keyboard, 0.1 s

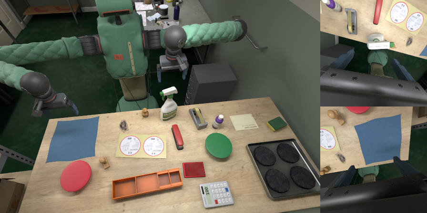R -465 636 408, 0 100 0, -99 0 -16, 110. L 55 546 558, 0 100 0, -99 0 -16, 110. Base. Camera 1771, 0 82 58, 100 0 0

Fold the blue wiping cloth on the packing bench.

B -27 -8 0.0
